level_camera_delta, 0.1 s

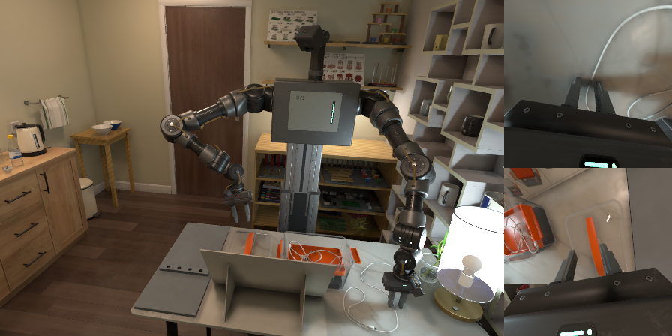R -19 665 1122, 22 93 -28, -95 27 14, 44. L 547 826 832, 0 100 0, -99 0 14, 26. Base. Camera 838, 1 36 93, 100 -3 0

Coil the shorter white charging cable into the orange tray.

R500500500 L500500500500500500474 B500500500
